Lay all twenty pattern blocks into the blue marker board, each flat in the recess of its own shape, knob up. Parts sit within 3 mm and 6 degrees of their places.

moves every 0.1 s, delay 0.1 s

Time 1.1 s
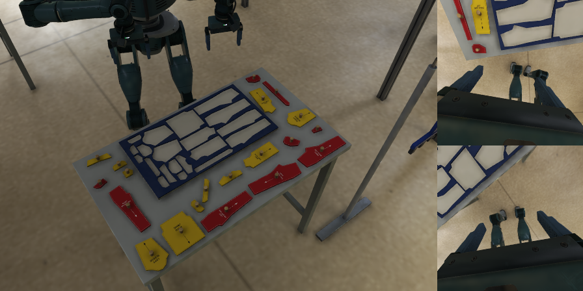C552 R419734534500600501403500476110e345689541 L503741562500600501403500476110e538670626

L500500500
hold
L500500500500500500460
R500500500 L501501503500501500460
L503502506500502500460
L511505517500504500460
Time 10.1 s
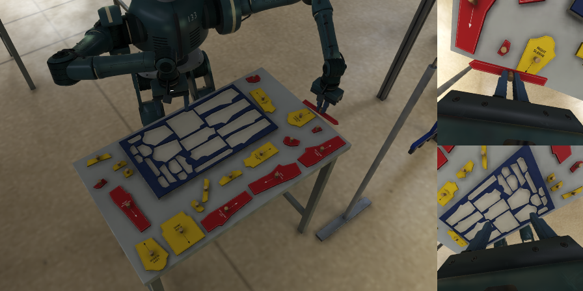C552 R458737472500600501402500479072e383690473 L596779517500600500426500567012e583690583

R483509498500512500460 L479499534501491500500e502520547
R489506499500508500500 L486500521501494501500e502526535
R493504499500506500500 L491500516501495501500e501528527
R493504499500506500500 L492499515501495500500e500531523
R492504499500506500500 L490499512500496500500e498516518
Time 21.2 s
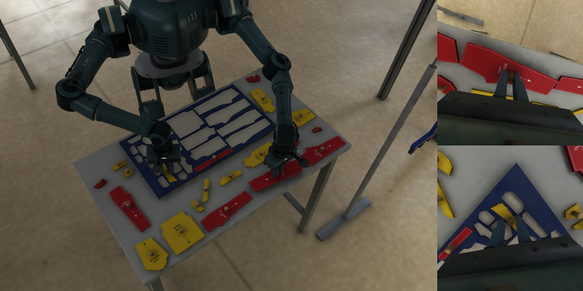C552 R452787447499600500400500491023e383712469 L550786446500600500420500439013e551729521

R509491497500503500500 L490485519500521500500e523497517
R514495494500504500500 L485492529500532500500e528500523
R516498492500505500500 L480496537500541500500
R518500492501506500500 L477499541501546501500
R519500492500507500500 L477500543501548501500
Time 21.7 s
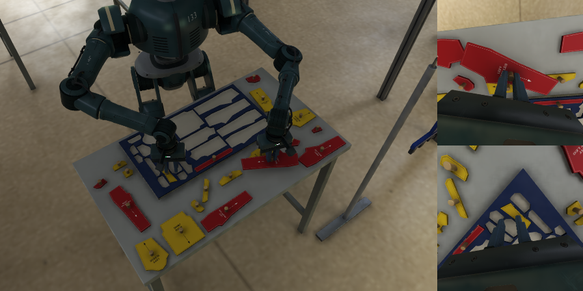C552 R458784444499600501400499497023e390712468 L543780459501600499401500487013e565729533

R520500491500507500500 L477500543501549500500
R520500490500506500500 L477501543501549500500e517499522
R519500490500506500500e522500499 L476501543501550500500
R519500491499506500500e522499500 L476500543501549500500
R519500491499506500500e521500501 L476500543501549500500
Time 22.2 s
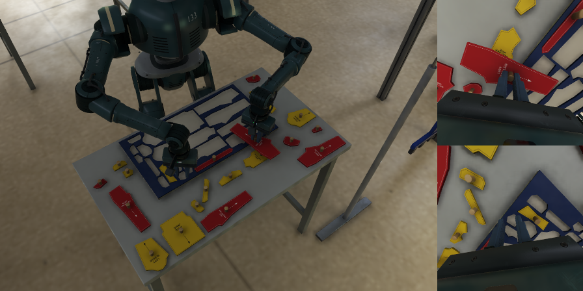C552 R468784439499600501400499509023e402712467 L530780482500600500428500569013e573729544

R519500491500506500500 L476501542501549500500
R519500491500507499500 L476501542501549500500
R520500491500507499500 L476500542501549500500
R519500491500506500500 L476500542501549501500
R519500491500506500500 L476500541500548501500
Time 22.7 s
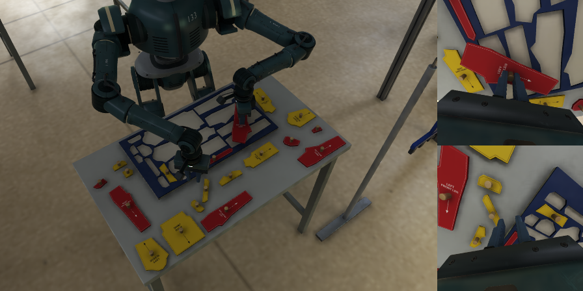C552 R478784435500600501402499521023e415714469 L518780504500600500508500600013e577729550

R518503492499506500500 L478502538500544500500
R515506493499505500500 L481505532500537500500
R511507495500503500500 L486506523501527500500
R506505497 L492505514501516500500
R503504499 L497505506500507500500
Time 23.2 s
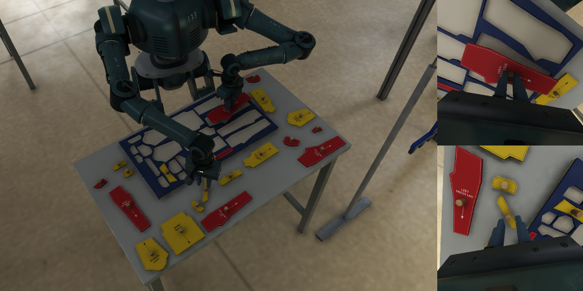C552 R486786431499600501404499529023e425717472 L508782521500600500568500574013e577731551

R501505499 L499507502
R500506499 L500506500
L500503499500500500500
hold
hold
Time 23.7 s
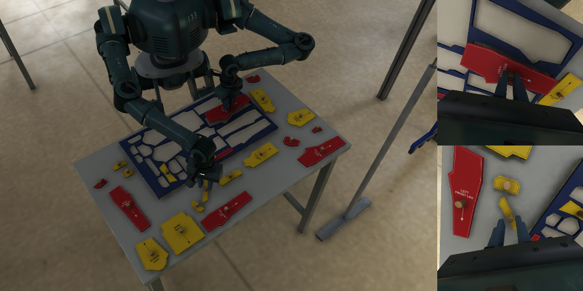C552 R486788431500600501404499529023e426718472 L507784522500600500571500571013e576732551

R500500501500501500500
hold
hold
hold
R500505500 L500505500
R501511500 L500510500
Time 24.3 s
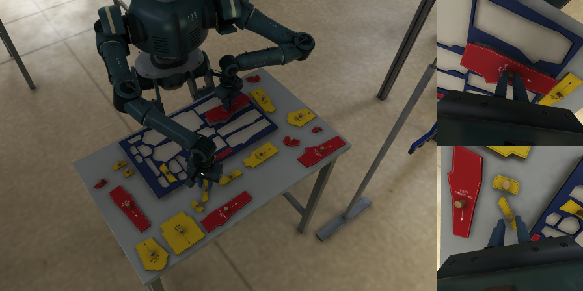C552 R486789431500600501405499530023e426718472 L507785522500600500571500571013e576732552

R501513501 L500512500
R501511500 L500510500
R500507500 L500508500
R500505500500500500476 L500506500
L500504500
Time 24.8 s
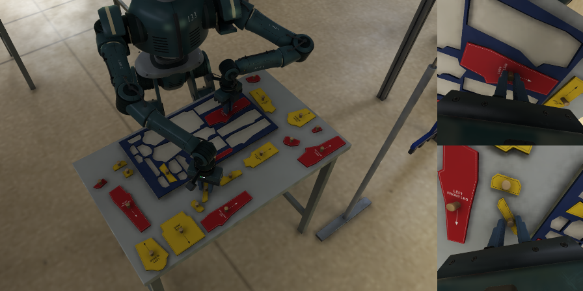C552 R487794431500600501405499530018e427721473 L507790522500600500571500571013e576735552

L500503500
hold
hold
L501501500500500500511
hold
hold
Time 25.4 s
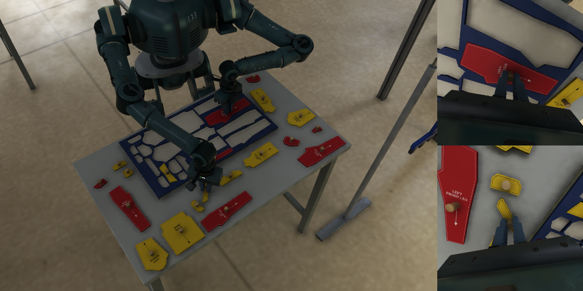C552 R487794431500600501405499530012e427721473 L508791522500600500571500571019e576735553

hold
R499498500 L500499500
R499488500 L500493500
R500478500500499500500 L500487499
R499474501 L502484498e502488497
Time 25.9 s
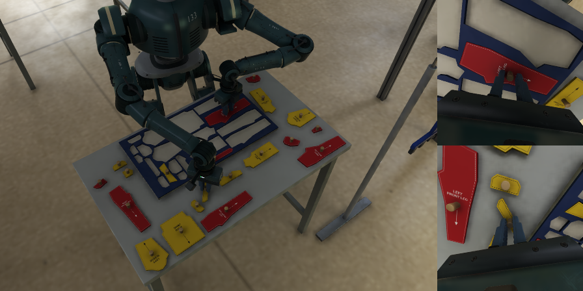C552 R486791431500600501405499530012e426719472 L508789521500600500571500571024e576734552

R496476502500498500500 L507485496
R489482505500496500500 L519489490500498500500
R483488509500493500500 L531493484500497500500
R476495512500491500500 L543497477500496500500
R472498514501489500500 L551499473500496500500
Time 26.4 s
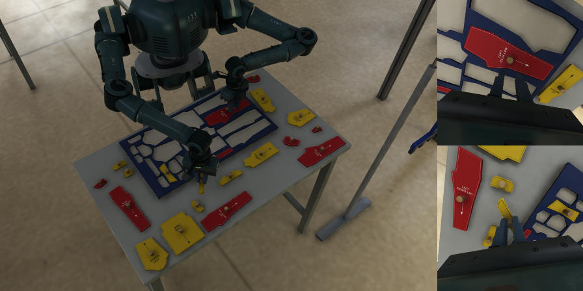C552 R481781434500600501402500522012e414713469 L517783516499600500569500573024e581728559

R469500515501487500500 L556500470500495500500
R469499515500487500500 L557500470500495500500
R469500515500488500500 L556499470500495499500
R469500515501488501500 L556500470500496499500
R469500515501487501500 L555500470500496500500
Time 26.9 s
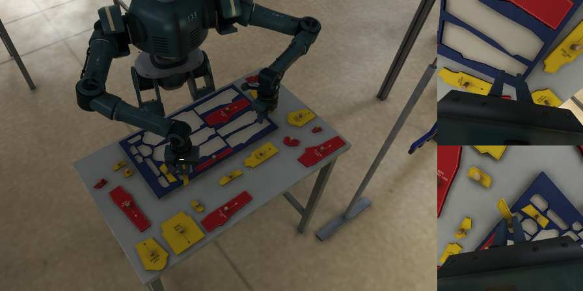C552 R465781442500600501400500500012e395711468 L546783501500600500562500579024e583724566

R469500515500487500500 L556500469500495500500
R469500515500488500500 L555500470500495499500
R469500515501488500500e470496507 L555500470500495499500
R470500515501488501500e469494509 L555500470499495499500
R471501515500488500500 L554501470499496499500e490498472
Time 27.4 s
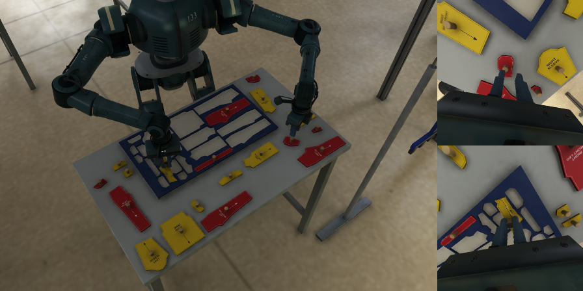C552 R449780450500600501403500477012e377709471 L576783485499600501555500584024e581724558

R474504513500489500500 L547503474500496499500e488497469
R479506510500491500500 L538505478500497499500
R486507506501495501500 L524506486500498499500
R493505503501498501500 L512506492
R497506502 L504507496
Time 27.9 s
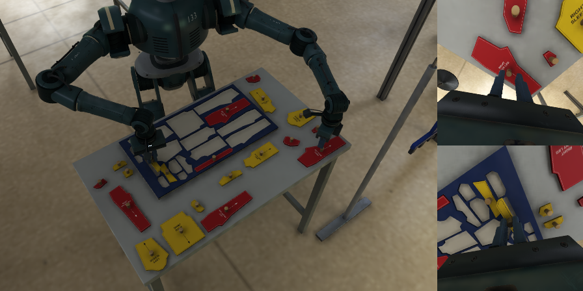C552 R438783455500600501407500462012e368709474 L596785475500600501550500587024e575724546

R499507501 L500508498
R500505500 L499506500
hold
L500500500
hold
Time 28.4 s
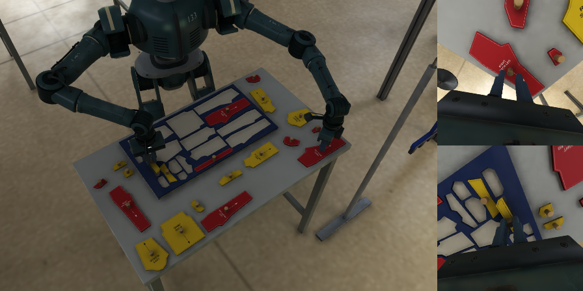C552 R437785455499600502407500462012e368710474 L597788474500600500550499587024e575725545

hold
R500504501499500499500 L500505500
R499507502498500499500 L500511500
R499509502 L500513500
R500507501 L500511499
R500506500 L500508500
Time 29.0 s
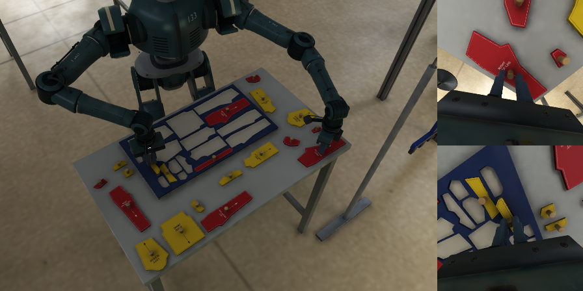C552 R437788456500600500407500462012e368712475 L597792474500600500550499587024e574727544

R500504500 L500505500500500500476
R500503500
R500503500
hold
hold
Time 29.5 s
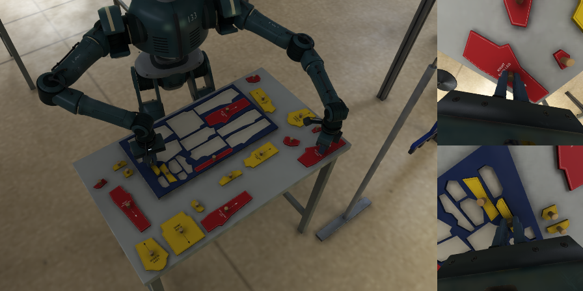C552 R437790456500600500407500462012e368712474 L597794474500600501550499587013e574727544

hold
R500500501500500500512
hold
hold
R500500499
R500499499 L500497500
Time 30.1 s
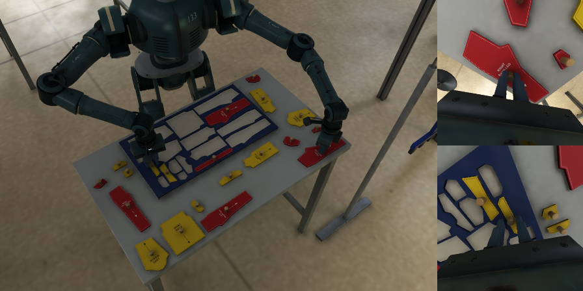C552 R437790456500600500407500462024e368712474 L597794474500600501550499587013e574727544

R500492500 L500484500
R500485500 L500470500
R500484500 L499467500
R500487500 L499473500
R500493500 L500485500
